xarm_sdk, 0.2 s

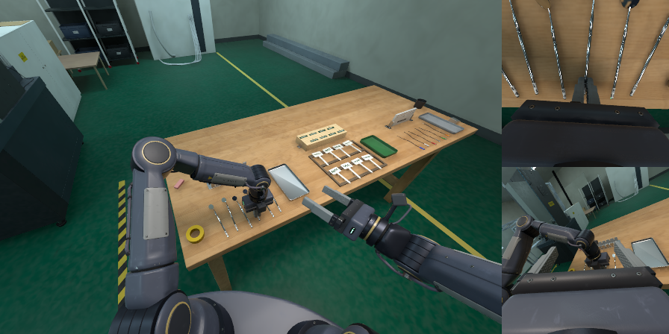R 373 -115 296, 60 80 -7, 72 -57 -40, 110. L 465 54 12, 0 0 -100, 52 -85 0, 5. Camera 53 13 702, 70 11 -71, 16 -99 0
right.set_servo_cartesian([373.5, -114.9, 296.4, -100.1, -66.1, -27.6])
right.set_gripper_position(850)
left.set_servo_cartesian([465.4, 53.7, 12.3, 179.8, 0.1, 31.3])
left.set_gripper_position(35)

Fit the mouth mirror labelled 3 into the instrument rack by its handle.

right.set_servo_cartesian([373.4, -114.8, 296.4, -100.1, -66.2, -27.6])
left.set_servo_cartesian([468.4, 56.7, 28.1, 179.8, 0.0, 31.3])
left.set_gripper_position(0)
